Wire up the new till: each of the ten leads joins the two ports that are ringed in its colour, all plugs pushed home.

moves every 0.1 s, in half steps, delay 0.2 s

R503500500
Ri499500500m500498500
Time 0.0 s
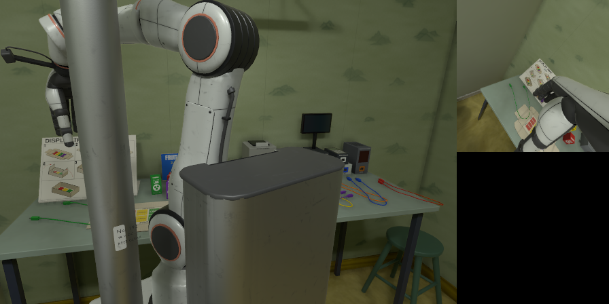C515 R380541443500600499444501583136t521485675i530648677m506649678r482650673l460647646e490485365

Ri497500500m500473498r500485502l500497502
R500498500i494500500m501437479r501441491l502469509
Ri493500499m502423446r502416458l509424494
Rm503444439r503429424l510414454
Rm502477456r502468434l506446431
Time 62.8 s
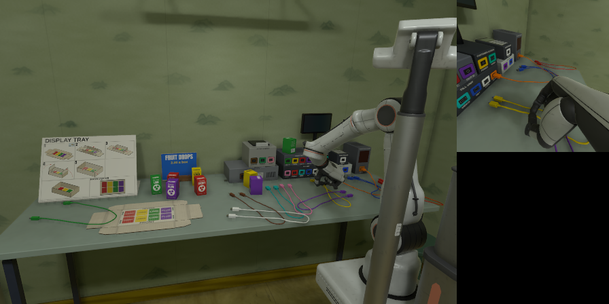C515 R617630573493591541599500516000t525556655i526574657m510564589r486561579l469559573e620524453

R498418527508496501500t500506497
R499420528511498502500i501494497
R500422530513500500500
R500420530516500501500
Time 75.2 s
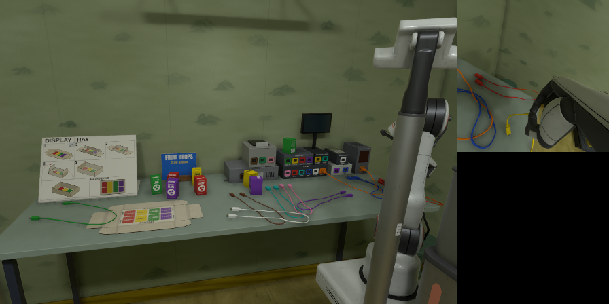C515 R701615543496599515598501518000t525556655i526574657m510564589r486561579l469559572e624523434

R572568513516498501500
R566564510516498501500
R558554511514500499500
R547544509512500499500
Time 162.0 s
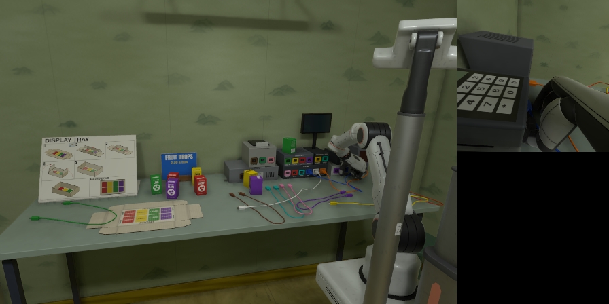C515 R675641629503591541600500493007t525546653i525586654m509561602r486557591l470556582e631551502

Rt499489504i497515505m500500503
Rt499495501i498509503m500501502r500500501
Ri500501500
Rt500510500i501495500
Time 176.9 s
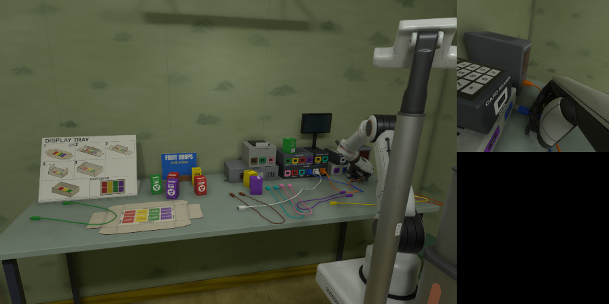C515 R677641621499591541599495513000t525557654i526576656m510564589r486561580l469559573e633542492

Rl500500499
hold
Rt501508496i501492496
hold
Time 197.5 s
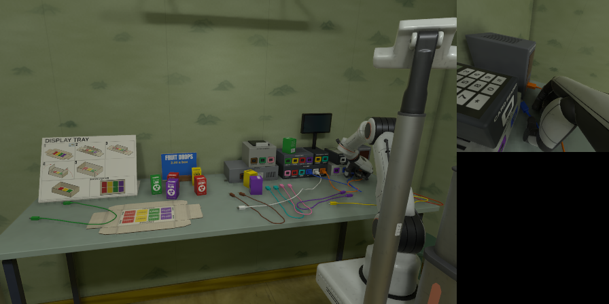C515 R679641626497591542600499510006t524547654i525587657m509562605r486557594l470555585e634545496

Rt500502500i500495500
Rt500503500i500495500
Ri500495500
Rt500503500i501495500
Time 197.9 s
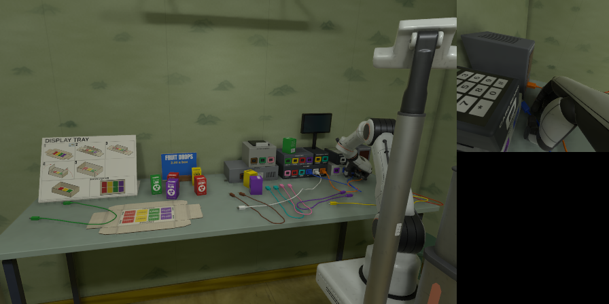C515 R678641626497591542600500507001t524549654i526582657m509562605r486557594l470555585e634546497

R500502497t500504501i501495500
Ri501495499
Rt499504500i500495499
Rt499505500i499500500
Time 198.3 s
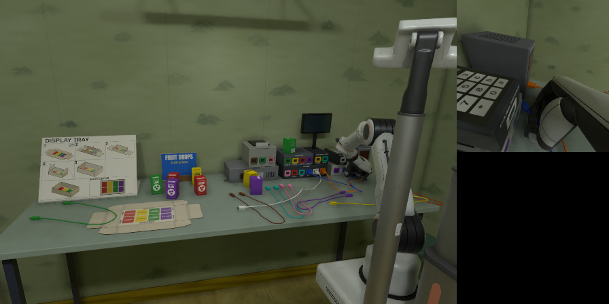C515 R678641626497591542600500507000t525553654i527575657m509561605r486557594l470555585e634546497

hold
Rt500502499i501496498
Rt500503498i501493497m500500497r500500498l500500498
R502504496500496500500m500500496r500500496l500501497
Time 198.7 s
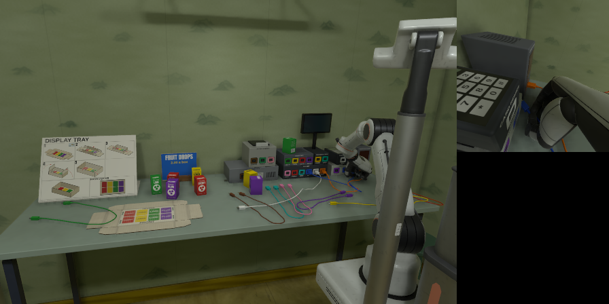C515 R678641626497591542600500507000t525555655i526575658m509562605r486557594l470555585e634546497

R501502484500486500500m500500496l501501496
R501500472500476500500i501495497m500500497r500501497
R499498466500468500500
R497498470502466499500m500500498r500501498l500500499
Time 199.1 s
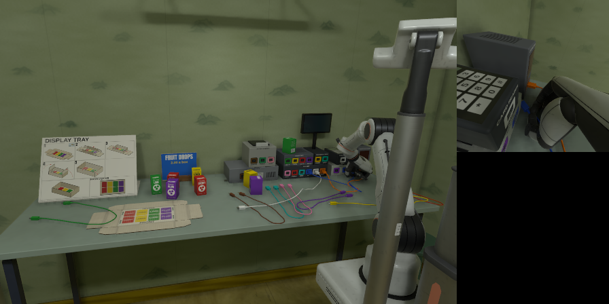C515 R679641626496591542600500510000t525555655i526574657m509562602r486557591l469556582e635545495

R494500482500466497500
R494500492500466497500
R493500498502466499500
R492500496502466499500
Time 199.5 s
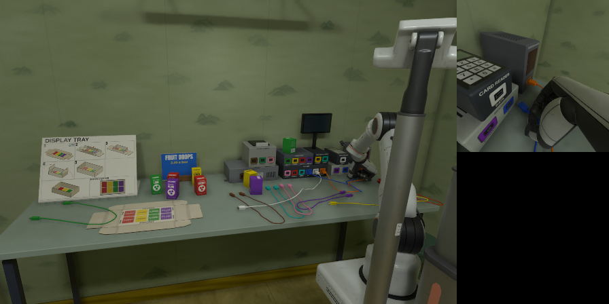C515 R678641620487591540595499532000t525555655i526574657m509562600r486558588l470557580e637539488

R490500497503470498500
R492502499503474498500
R493502498502476499500
R494502499502478499500
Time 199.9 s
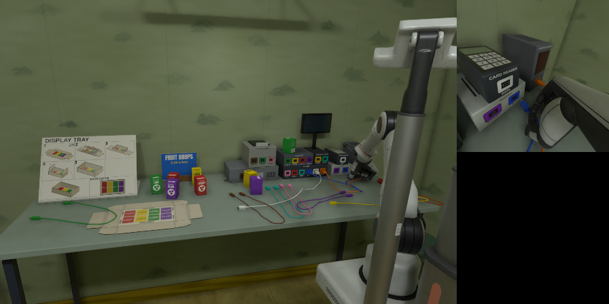C515 R675641620479591536582497557000t525555655i526574657m509562599r486558588l470556580e639538485

R494502499502480499500
R494502499502486499500
hold
hold
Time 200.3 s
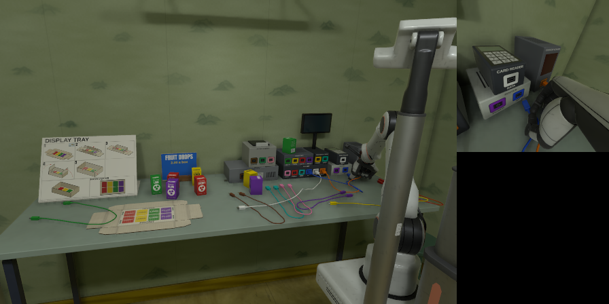C515 R674641620475591533573495568000t525555655i527574657m509562599r486558588l470556580e641538485

hold
hold
hold
hold
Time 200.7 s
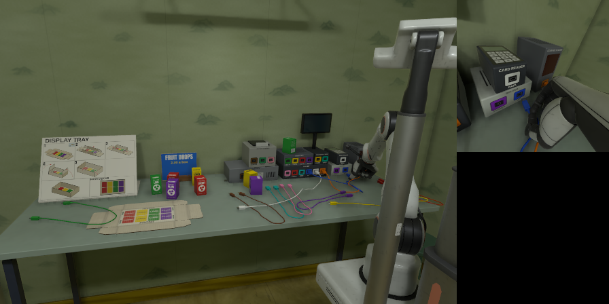C515 R674641620474591533570495571000t525555655i527574657m509562599r486558588l470556580e642538485

hold
hold
hold
hold
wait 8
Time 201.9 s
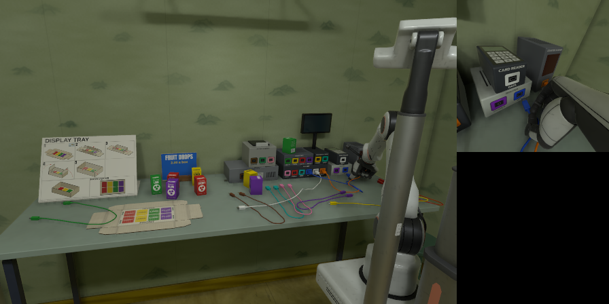C515 R674641620474591533570495571000t525555655i527574657m509562599r486558588l470556580e642538485

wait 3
R498502491
R495502484
R487502480
R478502481
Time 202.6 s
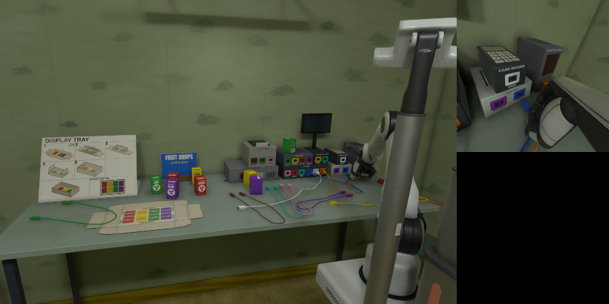C515 R674641619473591533570495571000t525555654i527574657m509562599r486558588l470556580e642538484

R478502487498506501500
R480502493498512501500
R482502496498512501500
R484502502498510501500
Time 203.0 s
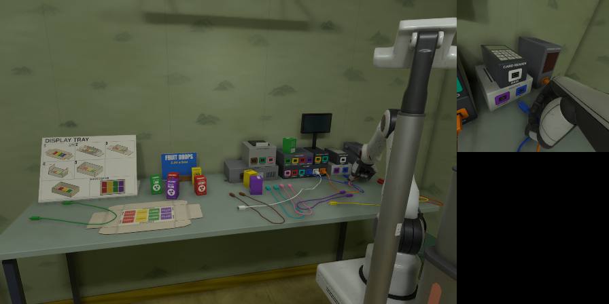C515 R671641616474591533571495570000t525555654i527574657m509562599r486558588l470556580e640536482

R490502507500506500500
R496502511
R504502512
R508502511
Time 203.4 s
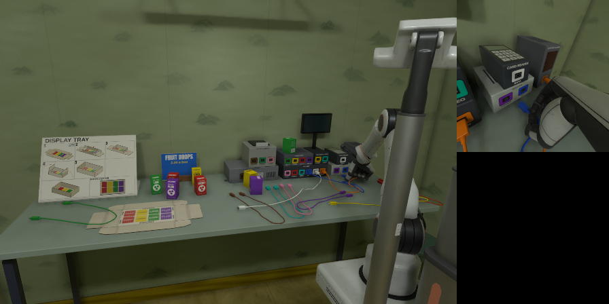C515 R668641617476591534576496565000t525555654i527574657m509562599r486558588l470556580e638536482

R514502509
R513502508
hold
Ri501495497
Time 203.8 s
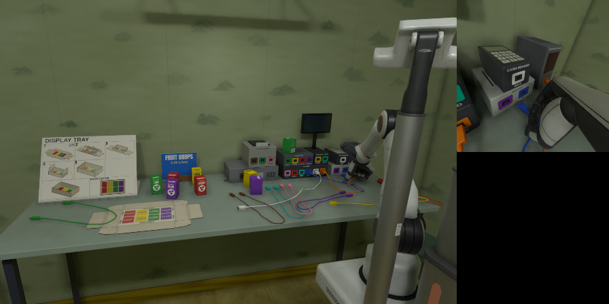C515 R669641619476591534576496565000t525555654i527573657m509562599r486558588l470556580e639537484

Rt500505498m500500498r499500499l500500499
Rt500506498i501494497r499500498l500500498
Rt500505498i501496497r500500499l501500499
R501500502t500498500i500505499m499500503r500500502l501500502
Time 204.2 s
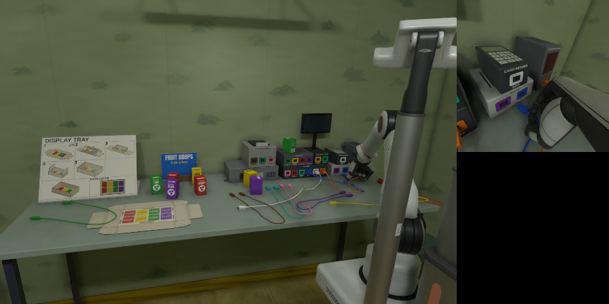C515 R670641619476591535576496565000t525555654i527573657m510562598r486558587l469557579e639537484

R498498501500504500500t499488502i498515499m499501505r500498504l500500504
R496498501500510500500t499486501i497519500m499502505r500498505l500500504
R492498499500514500500t500485501i498515501m500500503r500499504
R493500498500520500500t499489501m500500502l501500502
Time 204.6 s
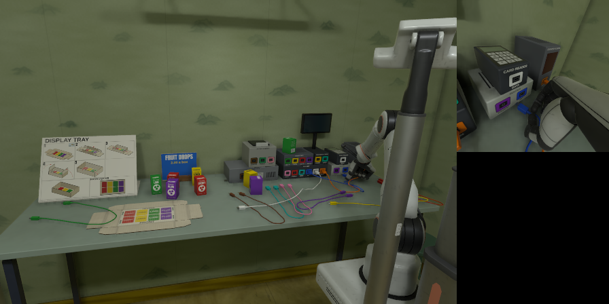C515 R670641620476591535577496563001t525550654i526583656m509562601r486557590l469556581e639537484

R494500502500522500500t500492501m500499502r500501502l501499502
R494500505500522500500t499494501m500499502
R494502505499522498500
R492502506500520497500t500499501
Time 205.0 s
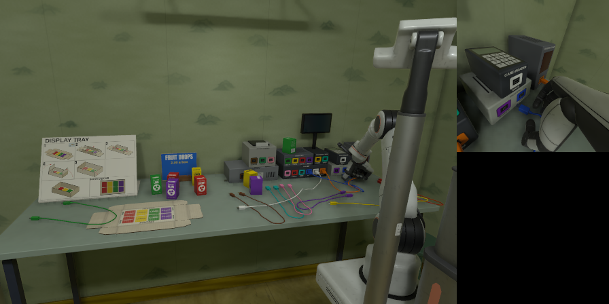C515 R669641620481591538585496552019t524538654i525593657m509562604r486557593l470556584e636537485

R493502508502514499500t500500501
R494502509t500501501
R496504508
R496506505t500501501
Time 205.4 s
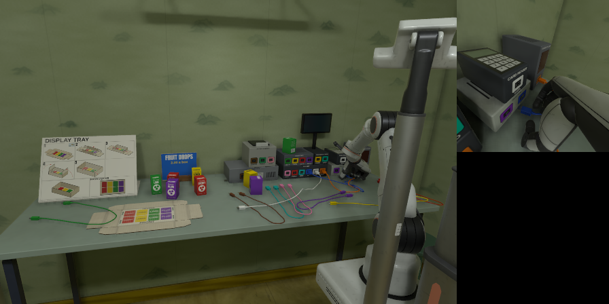C515 R668640622486591540591496541019t524537654i525593657m509562605r486557594l470556585e634538487

Rt499501502
Rt499501502
R500506500t499501502
hold
hold
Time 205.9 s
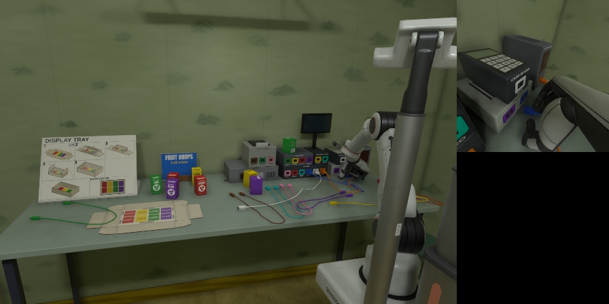C515 R668640623486591540591496542017t524540655i525593657m509562605r486557594l470556585e634539488

Rt500504500i500495500
hold
Ri500495500
Ri501494500
Rt500502501
Ri501494500
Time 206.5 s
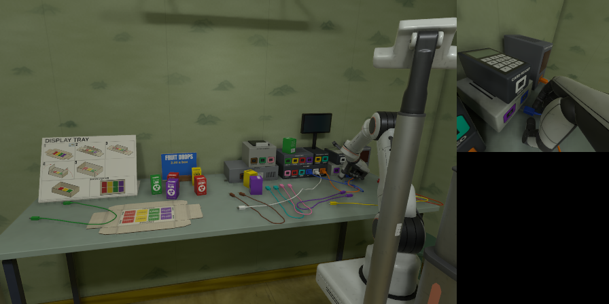C515 R667641623486591540591496542011t525543654i525589657m509561605r486557594l470556585e634539488

Rt499503501i500494500
Rt499503500i500494499
Rt499504500i501494499
Rt499504500i500499499
